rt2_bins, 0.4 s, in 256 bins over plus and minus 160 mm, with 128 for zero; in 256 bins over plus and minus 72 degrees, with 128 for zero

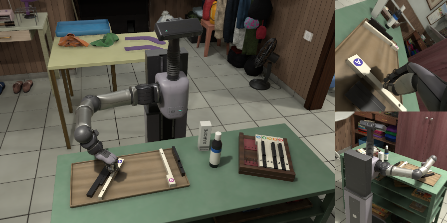R 465 -369 60, 0 0 -100, 49 87 0, 0, tips 13 33 104, 20 44 105, 5 44 105, -8 35 50. Base. Camera 1377 -358 945, -81 20 -55, 23 97 2

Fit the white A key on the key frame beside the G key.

0 128 128 110 128 128 129 197 128 125 128 128 133 128 128 132 128 128 128 130 128 128 128
